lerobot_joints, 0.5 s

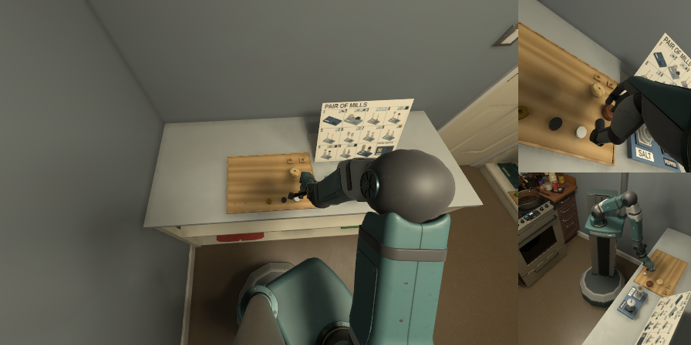R joints -61 46 122 -25 10, 288 446 103, -8 6 -99, 60 80 0, 21, tips 17 21 107, 17 72 108, 6 43 74. Torso joints 772. Base. Head 62 62. Camera -30 230 885, 22 42 -88, 88 -47 0
{"j1.pos": -60.6, "j2.pos": 45.6, "j3.pos": 121.7, "j4.pos": -24.5, "j5.pos": 9.6, "grip.pos": 22, "thumb_x.pos": 16.8, "thumb_y.pos": 21.5, "thumb_z.pos": 106.8, "index_x.pos": 16.9, "index_y.pos": 72.3, "index_z.pos": 107.9, "middle_x.pos": 6.1, "middle_y.pos": 43.4, "middle_z.pos": 73.8, "t1.pos": 772.2, "forward.pos": 0.0, "left.pos": 0.0, "turn_left.pos": 0.0, "pan.pos": 62.0, "tilt.pos": 61.9}

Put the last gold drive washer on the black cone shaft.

{"j1.pos": -73.2, "j2.pos": 51.5, "j3.pos": 120.9, "j4.pos": -29.6, "j5.pos": 10.0, "grip.pos": 22, "thumb_x.pos": 17.1, "thumb_y.pos": 21.2, "thumb_z.pos": 107.0, "index_x.pos": 16.9, "index_y.pos": 72.2, "index_z.pos": 107.9, "middle_x.pos": 6.1, "middle_y.pos": 43.4, "middle_z.pos": 74.0, "t1.pos": 772.2, "forward.pos": 0.0, "left.pos": 0.0, "turn_left.pos": 0.0, "pan.pos": 62.0, "tilt.pos": 61.9}
